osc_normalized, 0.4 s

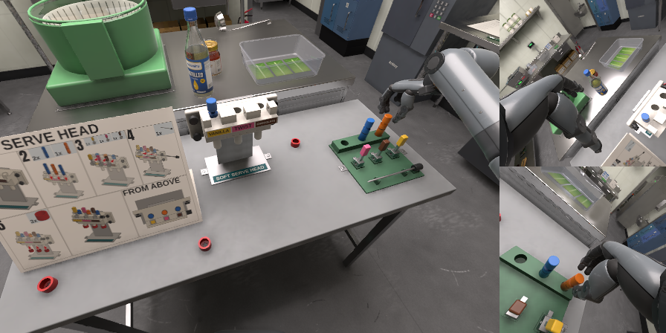R 717 -436 113, 0 0 -100, 95 31 0, 33, tips 16 22 124, 26 71 125, 6 72 125, -13 40 67. L 577 193 484, 0 0 -100, -100 0 0, 96, tips 17 13 122, 29 -106 123, 6 -107 125, -18 -107 121. Base. Head 0 50. Camera 128 0 552, 65 0 -76, 0 -100 0

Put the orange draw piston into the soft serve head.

[-0.001, 0.003, -0.056, 0.000, 0.000, 0.000, 0.56, 0.003, 0.037, 0.000, -0.002, -0.045, 0.000, 0.000, -0.053, 0.000, 0.000, 0.000, 0.000, 0.000, 0.000, 0.000, 0.000, 0.000, 0.000, -1.00, 0.000, 0.000, 0.000, 0.000, 0.000, 0.000, 0.000, 0.000, 0.000, 0.000, 0.000, 0.000, 0.000, 0.000, 0.000, 0.000, 0.000]
